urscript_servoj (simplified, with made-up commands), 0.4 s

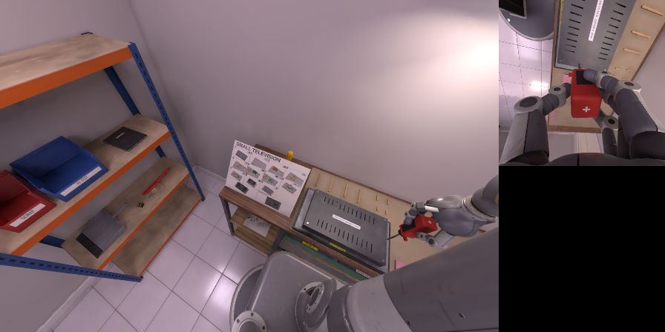R joints 12 8 -22 120 -9 55 -62, 447 -241 1163, 10 -4 -99, 98 17 9, 35, tips 0 -28 174, 30 11 177, 0 31 178, -30 4 177. Torso joints 880. Base. Head 28 52. Camera 5 192 1742, 54 29 -79, 47 -88 0
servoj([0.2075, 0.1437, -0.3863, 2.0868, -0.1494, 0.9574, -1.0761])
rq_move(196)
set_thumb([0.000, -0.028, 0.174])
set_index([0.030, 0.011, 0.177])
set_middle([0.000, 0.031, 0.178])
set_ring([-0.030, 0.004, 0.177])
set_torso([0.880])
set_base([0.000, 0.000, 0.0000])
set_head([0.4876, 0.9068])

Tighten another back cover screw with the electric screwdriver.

servoj([0.2700, 0.1005, -0.4289, 2.2112, -0.1304, 0.8729, -1.1361])
rq_move(221)
set_thumb([0.000, -0.004, 0.165])
set_index([0.030, 0.007, 0.176])
set_middle([0.000, 0.001, 0.166])
set_ring([-0.030, 0.003, 0.177])
set_base([0.000, 0.000, -0.0001])
set_head([0.4853, 0.9066])
